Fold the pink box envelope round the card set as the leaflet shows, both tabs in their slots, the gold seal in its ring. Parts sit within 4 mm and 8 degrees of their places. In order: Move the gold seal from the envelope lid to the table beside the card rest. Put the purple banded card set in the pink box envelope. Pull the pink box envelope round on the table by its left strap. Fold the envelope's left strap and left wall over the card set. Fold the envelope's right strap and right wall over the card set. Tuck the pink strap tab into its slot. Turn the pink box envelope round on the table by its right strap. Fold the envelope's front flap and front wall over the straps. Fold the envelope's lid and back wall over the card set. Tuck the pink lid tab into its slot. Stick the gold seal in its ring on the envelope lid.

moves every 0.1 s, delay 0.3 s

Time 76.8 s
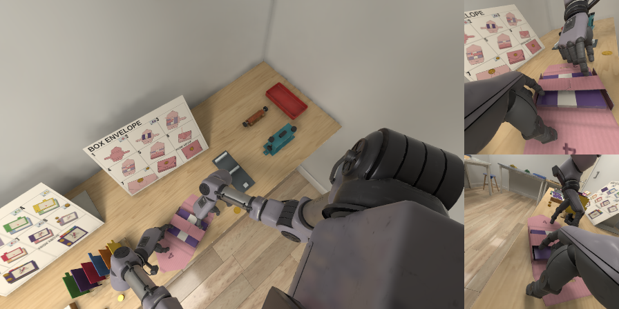C567 R473731275513595470416495446049t514503625i524590625m505543574r489540566l473538559e542647266 L431730257533594505499505400048t515497625i524411626m505457574r489460566l473462559e468639202

R492492517503504508500t500505494i500496493 L509495501509485498500t500496495i500504493
R491496518503504509500t500504493i500498495 L510497502510484498500t500496493i500504493
R492499517504504509500t500504500i500496499 L510498502510484498500t500496494i500503496
R491500517504504509500t500500499i500500499 L510498502510484498500t500493499i499506500r500500499
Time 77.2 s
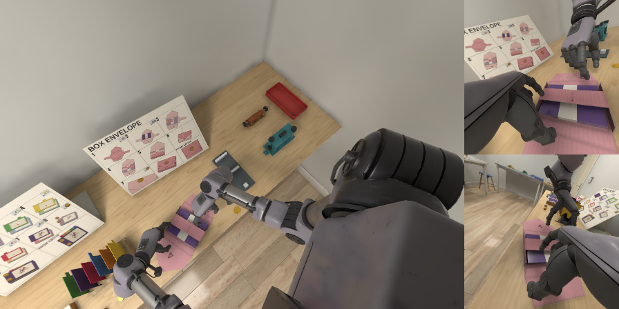C567 R471725277509596472415492447043t516506622i524584620m505543574r489540566l473538559e545647265 L432724259533593515510513401045t515495623i524414623m505457574r489460566l473462559e479644196

R492500516504504509500t500501498 L510499502510484499500t500500499i500500499r500500501
R491500518504504510500i500501499 L510499503510484499500t500497500i500503499r500500501
R492500517503504510500 L510499503510485498500t500492498i499507498m500500498r500500498l500500498
R490500518503505509500 L510499503511484498500t500501499i500498500m500500501r500500499l500500501
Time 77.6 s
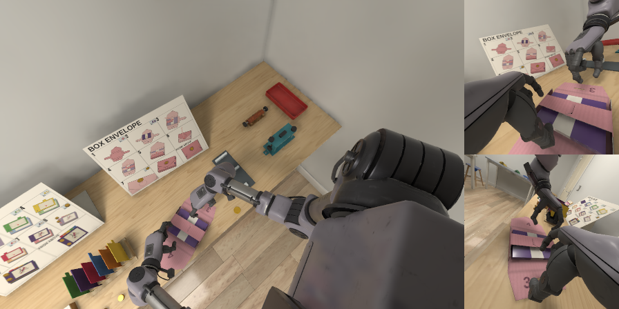C567 R466724285493597477414483452037t516510618i524581616m505543574r489540566l473538559e548648268 L437723260529588538536527411035t515488617i524420618m505457574r489460565l473462559e490647189

R491504516504505508500 L510499503510484498500t500503498i500496499m500500501r500500501l500500501
R492509514504504508500 L511500502510485498500r500500501
R495514510502502506500 L509503502508487499500r500500501
R498515504 L506507501506491499500t500501500
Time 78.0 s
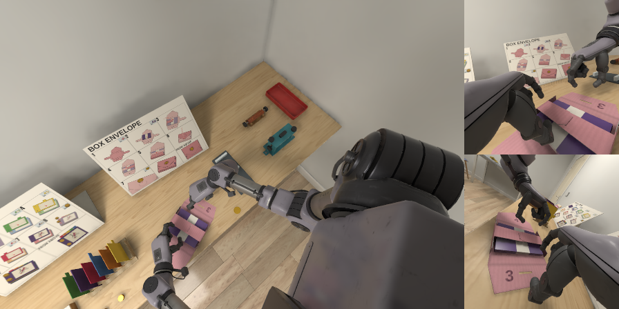C567 R462724293479596483414473457036t516511615i524582616m505543574r489540566l473538559e550648273 L441722262520580556556538426032t515485616i524422616m505457574r489460565l473462559e499647184

R499511500 L503506501503495499500
L500503500501498500500
R500500500
hold
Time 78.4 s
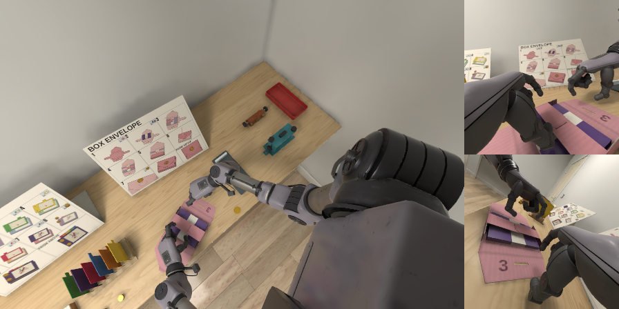C567 R460730296472595486415469458036t516511615i524582616m505543574r489540566l473538559e548648277 L444724263511574567568543441037t515489614i524418615m505457574r489460566l473462560e504647182

hold
hold
hold
R501500501
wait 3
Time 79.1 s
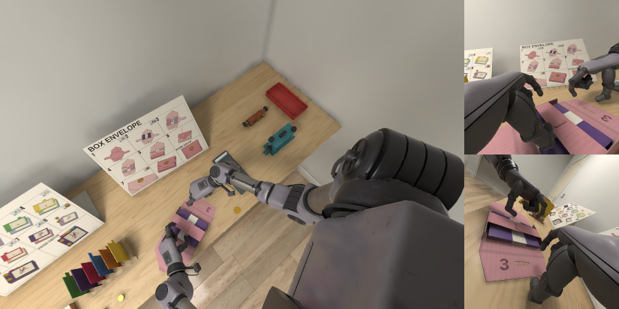C567 R460730296472595486415469458036t516511615i524582616m505543574r489540566l473538559e548648277 L444724263511574567568544441037t515489614i524418615m505457574r489460566l473462560e504647182

R500507498501501500500 L501506500500501500500
R500512496501502500500 L501512501500502500500
R499509495 L500514501
R498503496 L500511500
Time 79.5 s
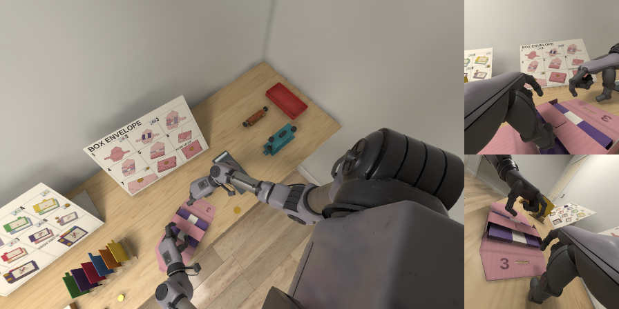C567 R460730297472595486415469458036t516511615i524582616m505543574r489540566l473538559e548648278 L444724264511573567568544441037t515489614i524418615m505457574r489460566l473462560e504647182

R497501494
R497501492 L500503499
R498499494t500499500 L501502500
R499495497 Lt498503501
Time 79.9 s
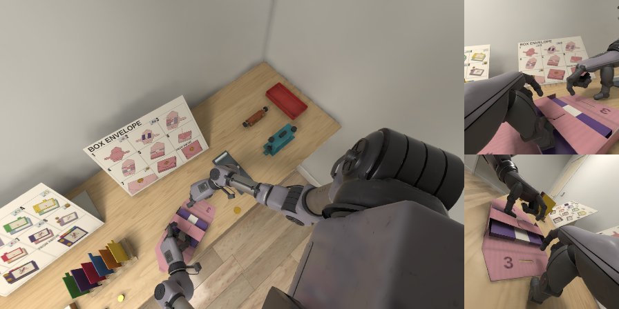C567 R459733295472595488414469459036t516511615i524582616m505543574r489540566l473538559e547648277 L444729264512573567567544440036t516488614i524418615m505457574r489460566l473462560e498648183

R499491498 L501501500500500501500t497503501
R499487497499500500500
R497483494497500500500 Lt497504501
R495480491495500500500t501501499 Lt496504501
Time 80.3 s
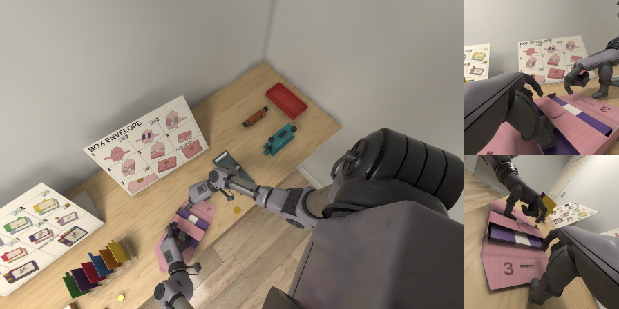C567 R458732293472595488414469459037t515510615i524582616m505543574r489540566l473538559e546648275 L444729264512574567567543440035t517487614i524418615m505457574r489460566l473462560e498648183

R493480488492500499500
R491481486490500499500 Lt496504501
R490483484490500500500t503502500
R490486483490500500500 Lt496504501
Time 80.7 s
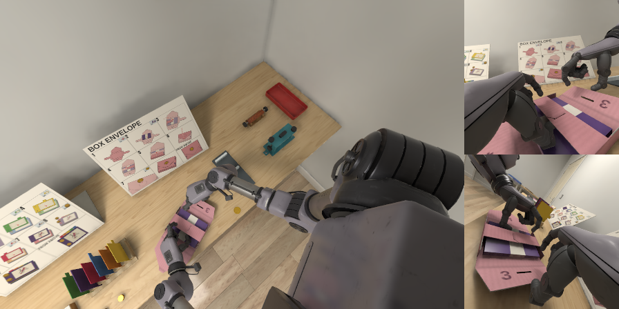C567 R457724291472595483414468460038t513509615i524582616m505543574r489540566l473538559e548648272 L444729264512574566567543440036t516488614i524418615m505457574r489460566l473462560e498648183

R490490483490500500500t503502500
R490494484490499500500t503501500 Lt495505501
R490498484490499500500
R490502485490499500500
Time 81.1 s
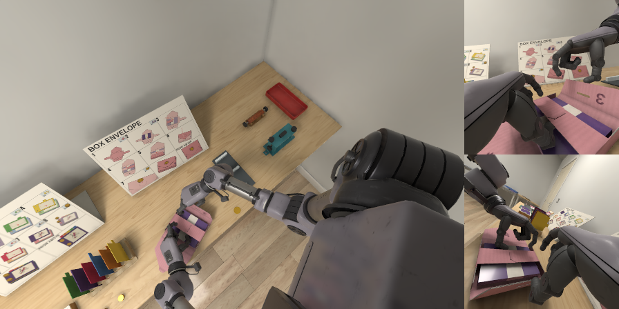C567 R453717284474592470414464465036t515511614i524582616m505543574r489540566l473538559e547648270 L444729264512574566567543440036t516488614i524418615m505457574r489460566l473462560e499648183

R492504488491499500500t501500500
R496504494493500500500 Lt495505501
R506499512492504500500t499500501
R515496529491509500500
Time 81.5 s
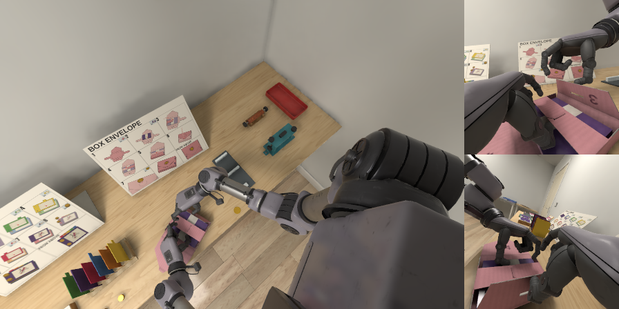C567 R449717277474587457414459469036t517511614i524582616m505543574r489540566l473538559e542647271 L444729264512574566567543440036t516489615i524418615m505457574r489460566l473462560e499648183

R517498534494510499500 Lt494506500
R515503529497510499500t499500500
R513505526499509499500
R513506524499508499500
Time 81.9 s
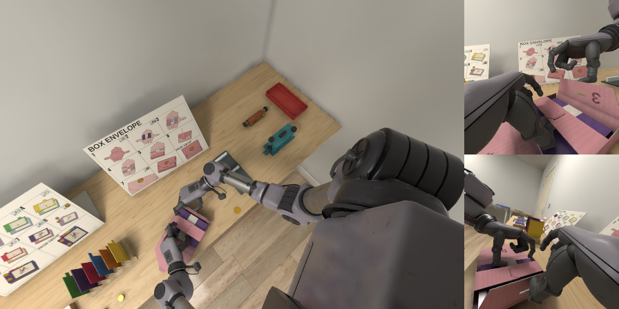C567 R451716282472582450413457478036t516511615i524582616m505543574r489540566l473538559e544647277 L444729264512574566567543440036t516489615i524418615m505457574r489460566l473462560e499648183

R508504514499505499500
R504502505500503500500
hold
hold
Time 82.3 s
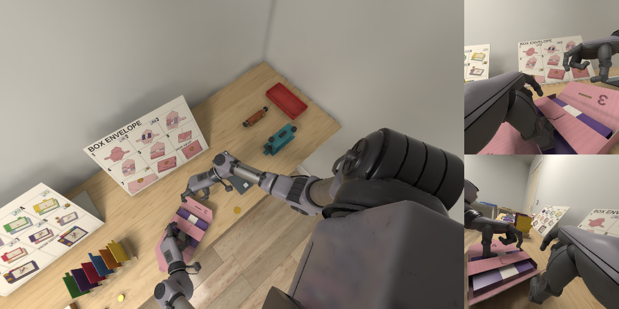C567 R457718295466581452410458492036t515511615i524582616m505543574r489540566l473538559e551647284 L444729264512574566567543440037t516489614i524418615m505457574r489460566l473462560e499648183

R504509507501503496500 Lt494506500
R508519514501506492500
R511523518501507491500 Lt494505500
R510522516501507491500
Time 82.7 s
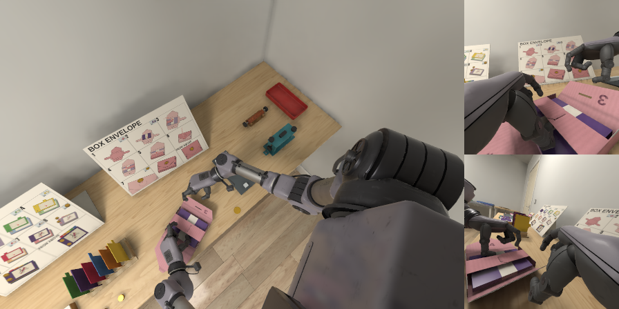C567 R458719295465581453409458494036t515511615i524582616m505543574r489540566l473538559e552647284 L444729264512574566567543440037t516489614i524418615m505457574r489460566l473462560e499648183

R504521505501504490500 Lt495505499
R496519494501502491500
R489510485500501497500 Lt495506500
R489502479500500502500 Lt495507500
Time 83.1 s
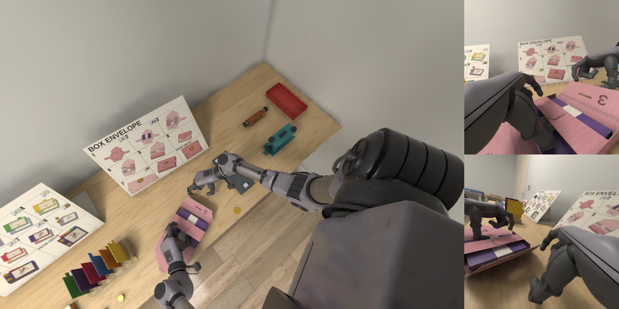C567 R462728302472586457404471503036t515511615i524582616m505543574r489540566l473538559e551647286 L444729264512574567567543440037t515489614i524418615m505457574r489460566l473462560e499648183

R489495476501500507500
R489493476501500509500 Lt495507500
R490494477500500508500 Lt495507500
R489496478500500505500 Lt495508499
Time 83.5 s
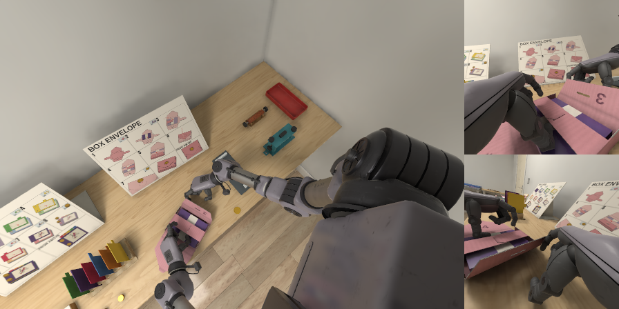C567 R458731296474587457404473503036t515511615i524582616m505543574r489540566l473538559e546647283 L444729264512574567567543440038t515490613i524418615m505457574r489460566l473462560e499648183

R490499480500500501500
R491503484500500497500
R492505487499499493500i500501501
R493506489499499489500i500502501
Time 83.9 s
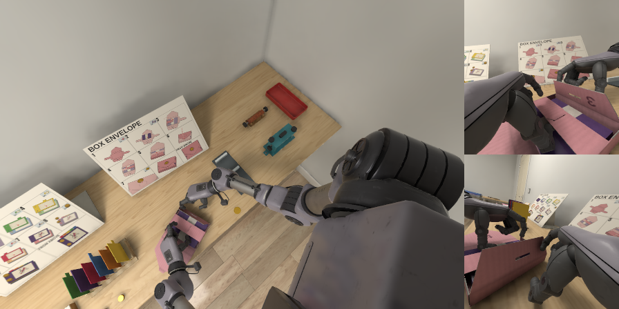C567 R453729287466584458407464503036t515511615i524581615m505543574r489540566l473538559e546648277 L444729264512574567567544440039t515491612i524418615m505457574r489460566l473462560e499648183

R494506492499500486500i500503501 Lt496506500
R495506495499500486500 L502502497t499498498i500502498
R498504498499500491500 L500495494499503502500t501495499i500502500
R499502499 L496488490497507504500t501490498i499506499m500500498r500500498l500500499
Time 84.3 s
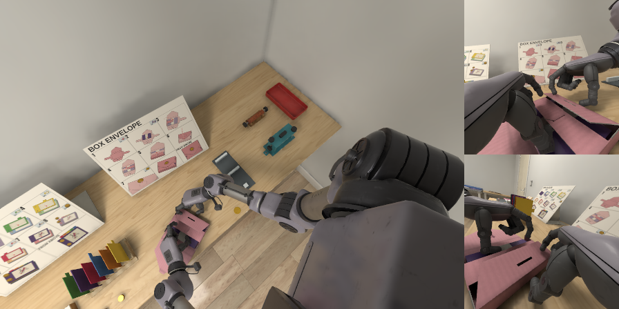C567 R450731282476587457403475503036t515511615i524581616m505543574r489540566l473538559e541647272 L444729264512574567567543440040t514492612i524418615m505457574r489460566l473462560e499648183

R501502499500500498500i500502501 L491489486494511506500t502486497i499510498m500500497r500500497l500500497
L488495483492514507500t501487497i499511497m500500497r500500497
L487500481492515507500t500504500i500496499m500500502r500500502l500500501
L487501481492515507500t500508501i501493498
